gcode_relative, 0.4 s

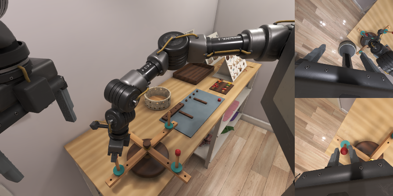R 624 32 1015, 25 8 -97, 32 -95 0, 29. L 588 236 1352, 0 0 -100, 0 -100 0, 110. Camera 367 357 1552, 25 -78 -58, -96 -28 -5

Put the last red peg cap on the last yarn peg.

T1 G91 G1 X0.7 Y0.4 Z12.2 A0.0 B0.0 C0.0 S34.9
